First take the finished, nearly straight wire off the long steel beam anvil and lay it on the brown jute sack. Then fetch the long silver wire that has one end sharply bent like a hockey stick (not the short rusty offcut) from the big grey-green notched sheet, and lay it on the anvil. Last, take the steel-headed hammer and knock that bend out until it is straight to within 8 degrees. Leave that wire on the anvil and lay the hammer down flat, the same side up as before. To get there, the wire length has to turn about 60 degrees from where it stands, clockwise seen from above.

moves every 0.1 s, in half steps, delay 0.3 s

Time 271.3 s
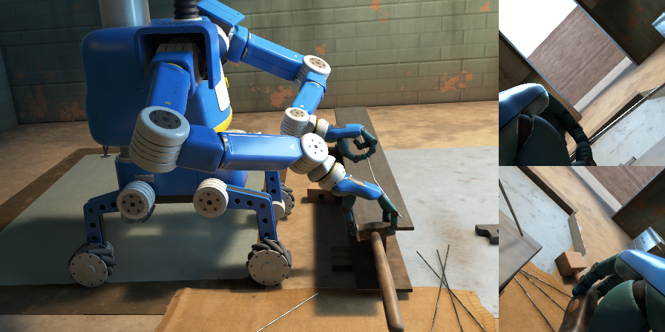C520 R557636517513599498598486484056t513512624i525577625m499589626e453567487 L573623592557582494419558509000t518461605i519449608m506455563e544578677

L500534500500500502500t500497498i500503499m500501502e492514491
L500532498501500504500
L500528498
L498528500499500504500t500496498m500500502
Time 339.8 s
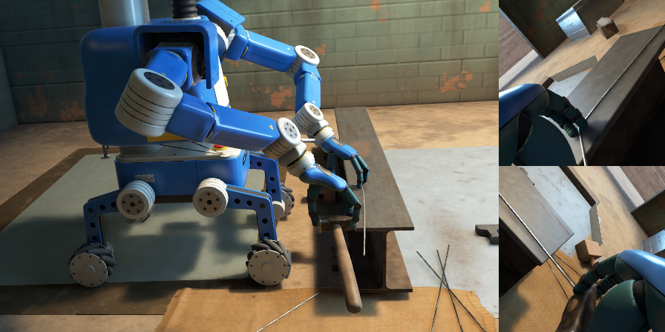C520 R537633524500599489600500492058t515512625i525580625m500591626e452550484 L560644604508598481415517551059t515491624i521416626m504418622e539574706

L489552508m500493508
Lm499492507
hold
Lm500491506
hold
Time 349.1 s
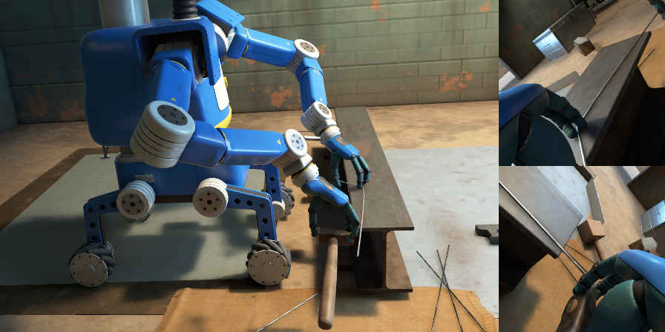C520 R537643527492599491597505475058t515511625i525579625m500590626e456566487 L561645605504597478428518567058t516490624i520415625m503419621e540570709

Lm502492508
Lm502491509
L482548501i500501500
L484540501m502490508
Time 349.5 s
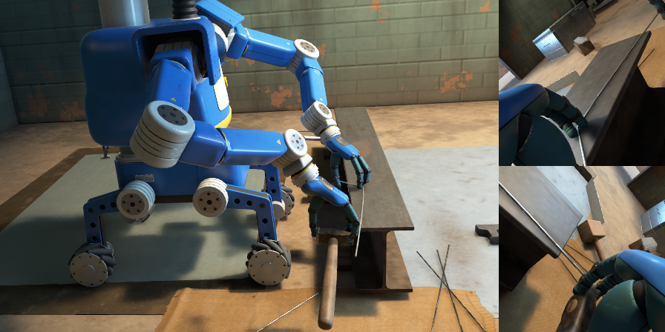C520 R537643527492599491597505475058t515511625i525579625m500590626e456565487 L561645605504598478428518567058t516490624i522415625m504419621e540570709

L484534501
L484528501i499500500m502489507
L486526501m502489506
Lm502489504
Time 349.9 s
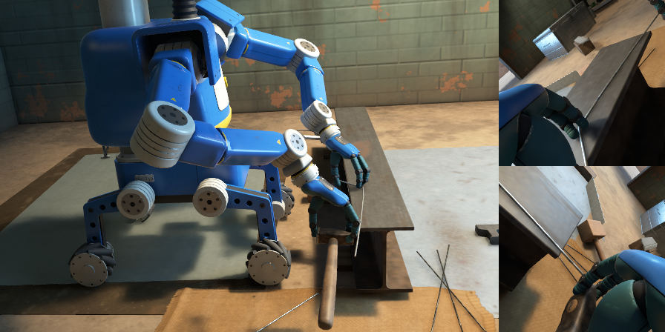C520 R537643527492599491597506475058t515511625i525579625m500590626e456565487 L561644605504598479428517567057t516490624i522416626m504420624e540569709

L490530500
hold
Lm502491502
hold
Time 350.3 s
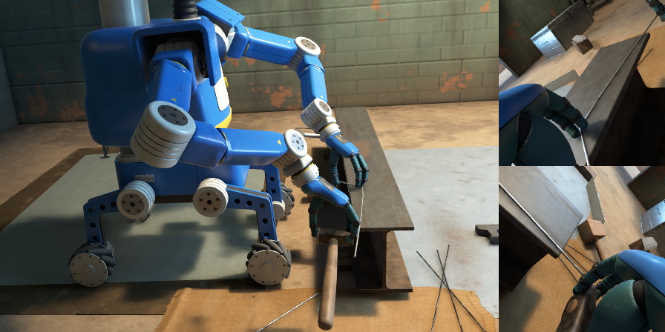C520 R537643527492599491597506475058t515511625i525579625m500590626e456565487 L560643605502598480428516567059t516491624i521416626m504416627e540568709

hold
Lm501493502
hold
Lm501494501
Lm501495501
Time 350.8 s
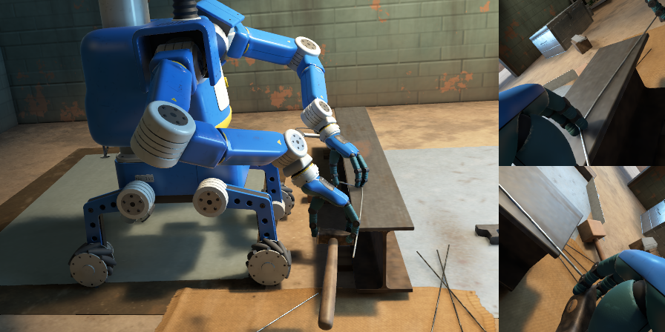C520 R537643527492599491597506475058t515511625i525579625m500590626e456565487 L560643605501598480428515568061t516491624i521416626m505414627e541567709

L494522501m500496501
L494508501m500497502
L498502498m500498502
L503500495m500500502
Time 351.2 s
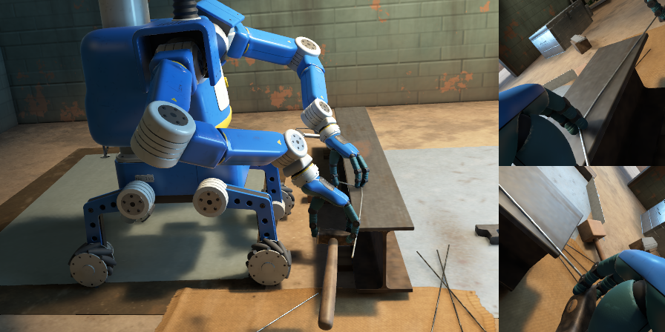C520 R537643527492599491597506475058t515511625i525579625m500590626e456565487 L560644605501598480428515568061t516491624i521416626m505412625e541568709

L507502495m500501501
Lm500502500
hold
Lm500501500
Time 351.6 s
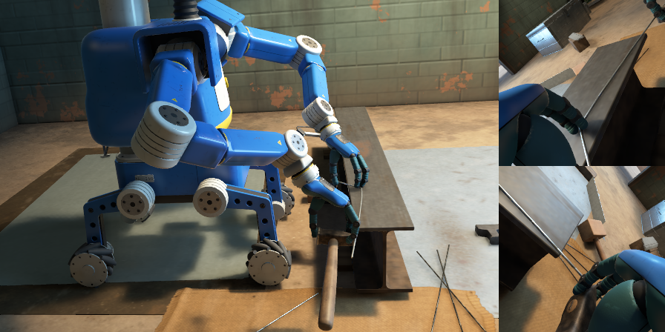C520 R537643527492599492597506475058t515511625i525579625m500590626e456565487 L560643604499598481428512568062t516491624i521416626m505411627e542566708

Lm499502500
L500506502m499502499
L500512502
L498516502m499503499
L498522502
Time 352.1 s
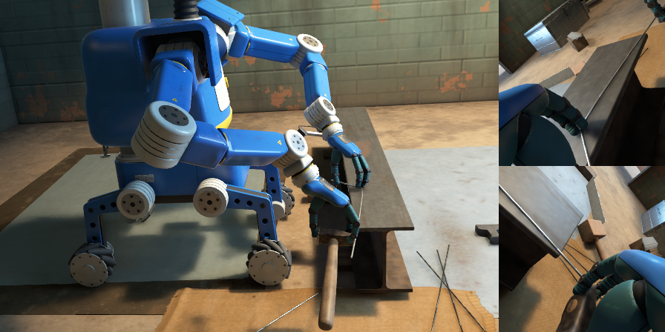C520 R537643527492599491597506475058t515511625i525579625m500590626e456565487 L560643604498598481428511568061t516491624i521416626m505413627e542565707

L499526504
L497530505m500502501
L497534507
L495540507
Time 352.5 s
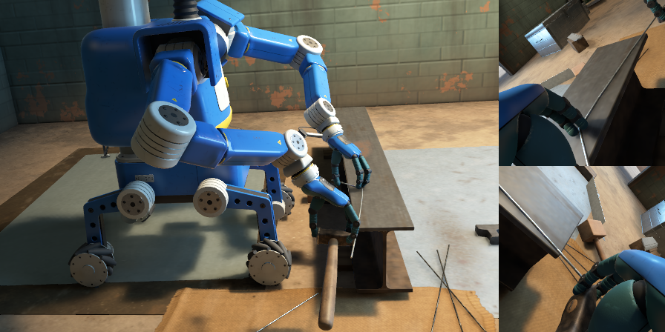C520 R537643527492599491597506475058t515511625i525579625m500590626e456565487 L561643603499598480428513569060t516491624i521416626m504415624e542566707

L495542507m500501503
L493544507m499500504
L494546509m499500505
L494548509i500499500m499499506
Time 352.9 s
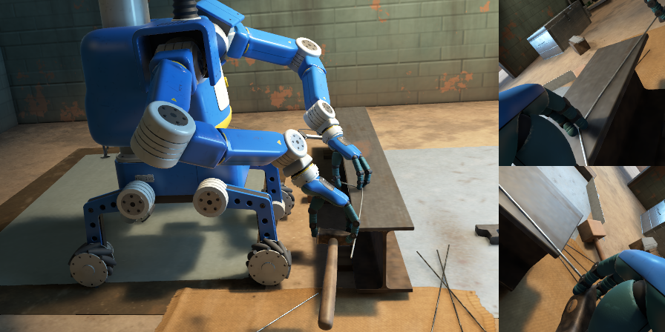C520 R537643527492599491597506475058t515511625i525579625m500590626e456565487 L561644603501598479429515569059t516491624i521416626m504417622e541568707

L494550509
Lm499497507
L492552512i500498499
Li500499499m499495507
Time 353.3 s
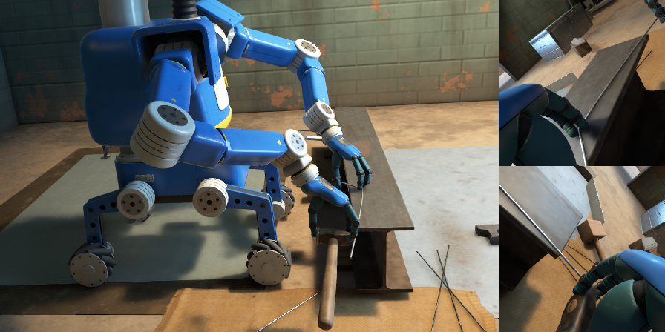C520 R537643527492599491597506475058t515511625i525579625m500590626e456565487 L561644603503598478429517568058t516491624i521417626m504418622e540570707

Lm499494507
Lm499493507
Li500500501
Lm499492507
R519502492498494500500
R553502480498480500500
R590502469498468500500
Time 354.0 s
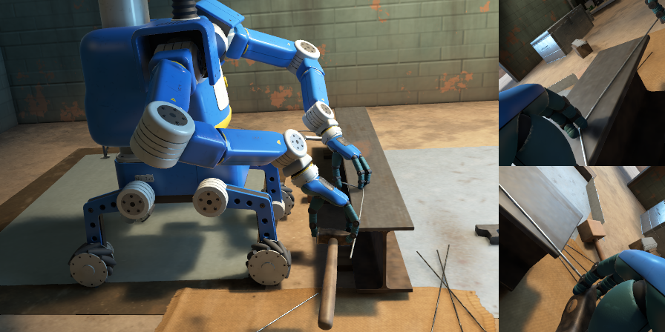C520 R537643527492599491597505475058t515511625i525579625m500590626e456566487 L561644603504597478429518568059t516491624i521415625m504419623e540570708

R614500466498458500500 Lt498500500m499491507
R631498473498450500500 Lt495500500
R641498481498446500500 Lt491501499m500490506
R641498494498448500500 Lt488502500
